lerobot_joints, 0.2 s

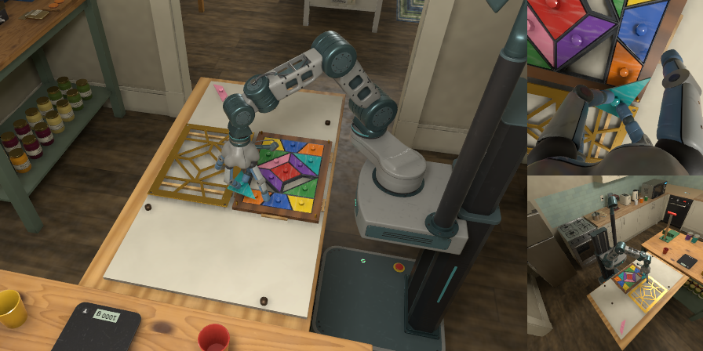R joints 48 -83 30 89 0 61 -26, 524 124 927, 1 1 -100, 49 87 1, 12, tips 0 -15 156, 101 0 154, 0 16 157, -101 0 154. Torso joints 573. Base. Camera 242 1056 1894, 16 -70 -70, -98 -22 0
{"j1.pos": 48.2, "j2.pos": -83.1, "j3.pos": 29.7, "j4.pos": 89.2, "j5.pos": -0.2, "j6.pos": 60.5, "j7.pos": -25.9, "grip.pos": 7, "thumb_x.pos": 0.0, "thumb_y.pos": -15.1, "thumb_z.pos": 156.5, "index_x.pos": 100.9, "index_y.pos": 0.0, "index_z.pos": 154.2, "middle_x.pos": 0.0, "middle_y.pos": 15.7, "middle_z.pos": 156.5, "ring_x.pos": -101.0, "ring_y.pos": 0.0, "ring_z.pos": 154.4, "t1.pos": 573.5, "forward.pos": 0.0, "left.pos": 0.0, "turn_left.pos": 0.0}

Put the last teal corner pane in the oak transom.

{"j1.pos": 54.4, "j2.pos": -87.5, "j3.pos": 24.9, "j4.pos": 97.6, "j5.pos": 0.3, "j6.pos": 57.6, "j7.pos": -38.1, "grip.pos": 0, "thumb_x.pos": 0.0, "thumb_y.pos": -10.4, "thumb_z.pos": 154.2, "index_x.pos": 97.0, "index_y.pos": 0.0, "index_z.pos": 155.5, "middle_x.pos": 0.0, "middle_y.pos": 7.1, "middle_z.pos": 152.2, "ring_x.pos": -98.6, "ring_y.pos": 0.0, "ring_z.pos": 155.3, "t1.pos": 573.5, "forward.pos": 0.0, "left.pos": 0.0, "turn_left.pos": 0.0}
